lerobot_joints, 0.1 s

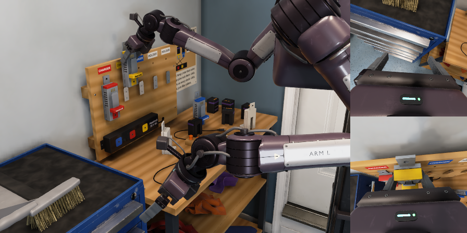R joints 36 10 -5 83 5 -78 12, 724 -296 414, 64 -18 -75, -26 -96 0, 58. L joints -43 2 22 129 -31 -42 22, 364 303 218, 65 -1 -76, 0 -100 1, 110. Torso joints 945. Base. Camera 68 941 719, 33 -87 -37, -94 -34 -3
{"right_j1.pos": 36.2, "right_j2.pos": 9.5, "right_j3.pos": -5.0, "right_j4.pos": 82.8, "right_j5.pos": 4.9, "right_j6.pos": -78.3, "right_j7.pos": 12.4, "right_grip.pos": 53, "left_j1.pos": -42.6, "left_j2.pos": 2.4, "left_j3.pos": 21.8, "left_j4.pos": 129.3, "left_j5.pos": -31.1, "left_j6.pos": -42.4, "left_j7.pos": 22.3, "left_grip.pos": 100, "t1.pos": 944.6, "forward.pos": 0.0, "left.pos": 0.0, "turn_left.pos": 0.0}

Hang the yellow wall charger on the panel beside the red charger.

{"right_j1.pos": 36.8, "right_j2.pos": 9.5, "right_j3.pos": -5.0, "right_j4.pos": 81.8, "right_j5.pos": 4.8, "right_j6.pos": -77.8, "right_j7.pos": 12.4, "right_grip.pos": 43, "left_j1.pos": -42.6, "left_j2.pos": 2.5, "left_j3.pos": 21.8, "left_j4.pos": 129.3, "left_j5.pos": -31.1, "left_j6.pos": -42.3, "left_j7.pos": 22.3, "left_grip.pos": 100, "t1.pos": 944.6, "forward.pos": 0.0, "left.pos": 0.0, "turn_left.pos": 0.0}
